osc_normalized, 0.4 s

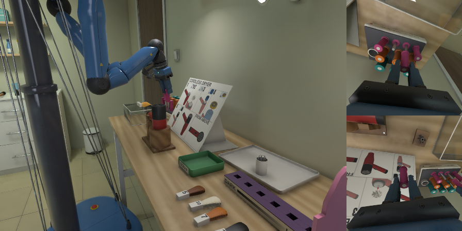R 406 -240 212, 28 -1 -96, 9 100 1, 24. L 584 -12 169, 27 -5 -96, 19 98 0, 24. Base. Camera -320 -1076 377, 65 72 -26, 73 -68 -3

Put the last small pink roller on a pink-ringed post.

[0.000, 0.000, 0.000, 0.000, 0.000, 0.000, 0.57, 0.008, 0.010, -0.050, 0.000, 0.000, 0.000, 0.57, 0.000, 0.000, 0.000]
